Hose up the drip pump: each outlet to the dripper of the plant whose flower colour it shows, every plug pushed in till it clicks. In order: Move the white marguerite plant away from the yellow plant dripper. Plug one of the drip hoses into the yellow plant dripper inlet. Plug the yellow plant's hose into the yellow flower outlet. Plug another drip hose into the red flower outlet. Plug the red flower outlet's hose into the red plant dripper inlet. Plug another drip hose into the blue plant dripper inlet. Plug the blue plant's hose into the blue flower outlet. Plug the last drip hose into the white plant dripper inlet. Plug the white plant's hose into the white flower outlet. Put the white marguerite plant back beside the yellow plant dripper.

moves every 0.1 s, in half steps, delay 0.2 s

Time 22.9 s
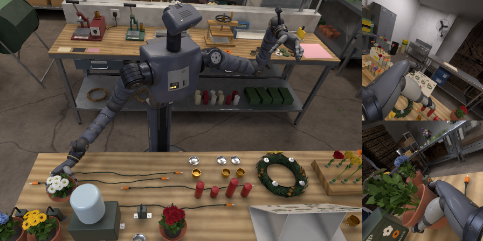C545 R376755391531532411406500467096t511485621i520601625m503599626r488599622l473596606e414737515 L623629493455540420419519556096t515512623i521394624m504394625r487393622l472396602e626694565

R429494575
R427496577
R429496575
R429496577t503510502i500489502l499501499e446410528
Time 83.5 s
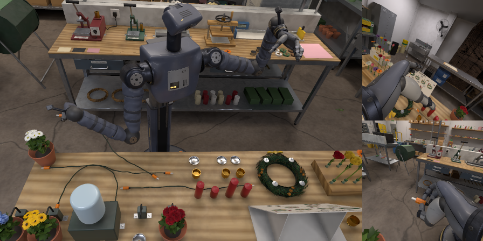C545 R359733473446584504483485597003t518533607i518558609m507545562r490544555l478542550e450747462 L623629493455540420419520556096t515512623i521394624m504394625r487393622l472396602e626694565

R545520422486474496500e558496494
R549520416484472496500e562496498
R553520416484470496500e548502518
R555520418486468494500e522512548
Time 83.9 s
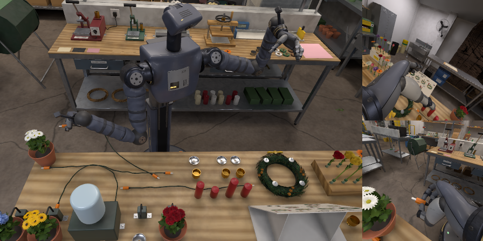C545 R369737455450585484464496593003t518533607i518558609m506545563r489543556l478542551e462746461 L623629493455540420419519556096t515512623i521394624m504394625r487393622l472396602e626694565

R559522424490466492500t502515491i504484489e499518570
R561520428492466492500t502517490i504482487e485518574
R565520430492464490500t502520488i505480485e475516570
R565522430492464490500t503522486i506478483e464512562
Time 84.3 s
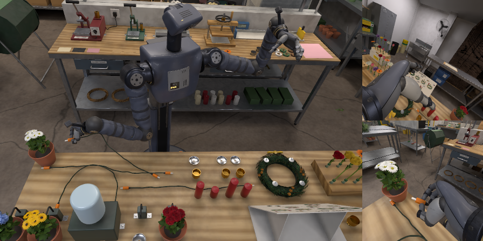C545 R382741438460585467443505582003t518533607i518558609m506545563r489543556l478542551e464749474 L623629493455540420419520556096t515512623i521394624m504394625r487393622l472396602e626694565

R565522430494464490500t503524483i506476480e456510554
R562520432494464490500t503525482i506475479e448506544
R560522432494462490500e446504534
R558524434496462490500e468502518
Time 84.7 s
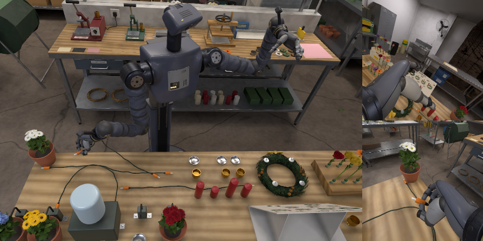C545 R397746423476586455424513564003t518534607i518558609m506545563r489543556l478542551e455751485 L623629493455540420419519556096t515512623i521394624m504394625r487393622l472396602e626694565

R554528438498464490500e494500504
R552532440498464490500e492498504
R550536444500464488500e486500502
R544538448502464488500e490500496
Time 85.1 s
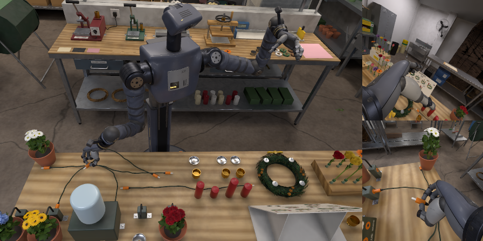C545 R410752409495586450411519541003t518534607i518559609m506545563r489543556l478542551e451752488 L623629493455540420419519556096t515512623i521394624m504394625r487393622l472396602e626694565

R540538448504464488500e494500492
R542538448504466488500e496498488
R540534452502468490500e496498488
R536532456502470492500e492500488
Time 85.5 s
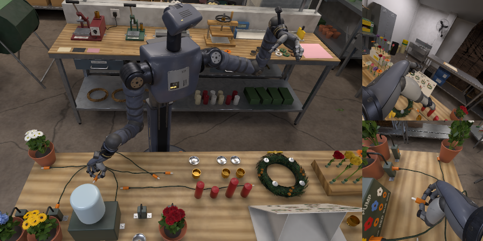C545 R420761398516587454405527518003t518534607i518559609m506545563r489543556l478542551e450751486 L623629493455540420419520556096t515512623i521394624m504394625r487393622l472396602e626694565

R532528462502474492500e476498490
R528524468502478492500e460496492
R522520474502482494500e454496494
R518518478500486496500e456494494
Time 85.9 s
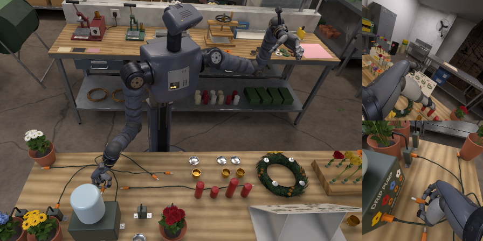C545 R426766391527587459405531502003t518534607i518559609m506545563r489543556l478542551e445751483 L623629493455540420419519556096t515512623i521394624m504394625r487393622l472396602e626694565

R514512482500488496500t503523484i506476480e464494494
R510508488502492496500t502519488i505479484m500501499r500501499l500500499e474496494
R504504494t502515491i504482488m500501498r500501498
Rt501511493i503486490
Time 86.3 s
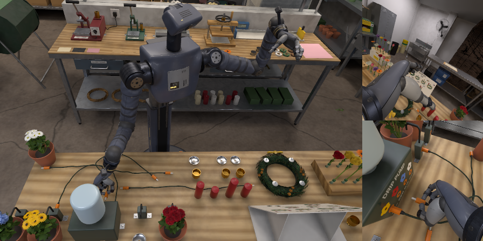C545 R430769387534586462406534494003t518534607i518558609m506545562r489543555l478542550e437750482 L623629493455540420419520556096t515512623i521394624m504394625r487393622l472396602e626694565

Rm500499500r500500499
Rr500500501
hold
hold
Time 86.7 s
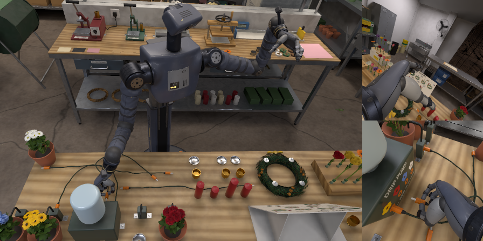C545 R430769387534586462406534494003t518533607i520558609m506545561r490544554l477542550e437750482 L623629493455540420419519556096t515512623i521394624m504394625r487393622l472396602e626694565

hold
R502500492504502506500
R502502484508504510500
R502502478510506512500
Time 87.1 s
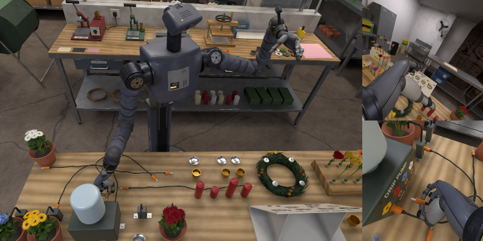C545 R430769386531588464405532495003t518533607i520558609m506545562r490544555l477542550e437750481 L623629493455540420419520556096t515512623i521394624m504394625r487393622l472396602e626694565

R502502474510506512500
R500500474506504510500
R500498480504502506500
R500498484
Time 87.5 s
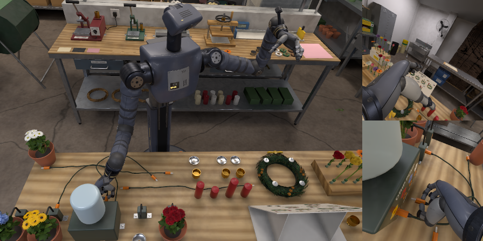C545 R430770381523592468403525500003t518533607i520558609m506545562r490544555l477542550e438749472 L623629493455540420419519556096t515512623i521394624m504394625r487393622l472396602e626694565

R502500486
R502500488
R500500486
R502498484
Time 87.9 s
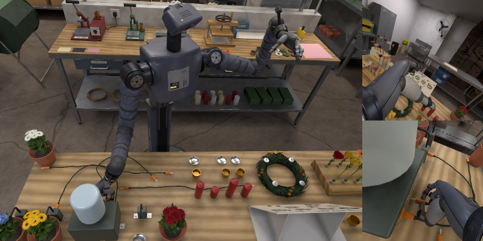C545 R430770378522592468403524501003t518533607i520558609m506545562r490544555l477542550e438748469 L623629493455540420419520556096t515512623i521394624m504394625r487393622l472396602e626694565

R504498484
R506498484t503513493i502485490m500500501l501500501
R508498482t504515492i502482488
R508500482t505518490i504480486
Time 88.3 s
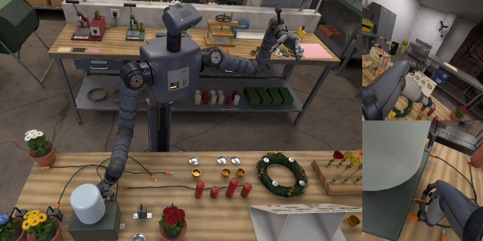C545 R431769375522592469403524501003t516534606i518558609m506545562r490544555l478542550e439747466 L623629494455540420419520556096t515512623i521394624m504394625r487393622l472396602e626694565

R508498480t505521488i505479484
R510498478t505523486i506477482
R512496476498498500500t506525484i507475479 L502502496
R514496476t505525483i506475480
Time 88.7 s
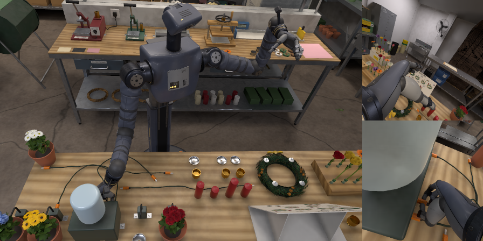C545 R431770374522592469403524502003t516534606i518559609m506545563r490544556l478542551e440747464 L623629494455540420419520556096t515512623i521394624m504394625r487393622l472396602e626694565

R514496474
R516494476 L504502492
R516494478
R518494478e498494486
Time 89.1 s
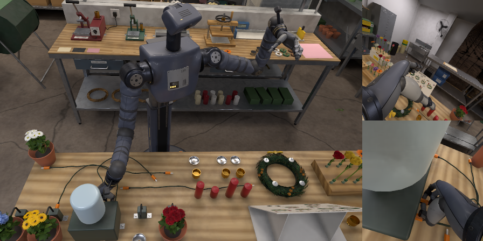C545 R432770373522592469403524502001t514537605i518561609m506545563r490544556l478542551e440747463 L622629494455540420419520556096t515512623i521394624m504394625r487393622l472396602e626694565

R518494478
hold
Rt506519485i507470478
hold
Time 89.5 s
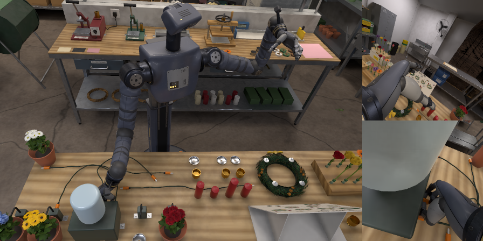C545 R432770372522592469403524502000t515539604i517564609m506545563r490544556l478542551e440746463 L622629494455540420419520556096t515512623i521394624m504394625r487393622l472396602e626694565

hold
R508496492t504515491i505475486
R502498500t502505497i502490497
R502498502t500499500i500501500 L506502494
R504500500t499498499i499503500 L504502496
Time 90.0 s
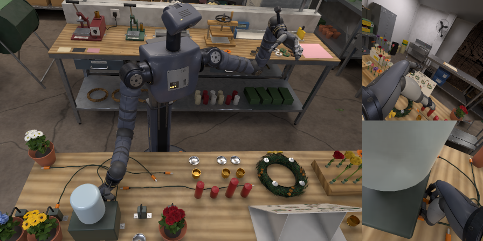C545 R432769372522592468403524501000t516538605i518563609m506545563r490544556l478542551e440747464 L623629494455540420419520556096t515512623i521394624m504394625r487393622l472396602e626694565

Rt499497500i499504500
Rt499495500i499503499
R500500500t500490501i499505498m500499505r500498503l500498503 L498500498
R498498502t502491501m500499506r501496504l501497504
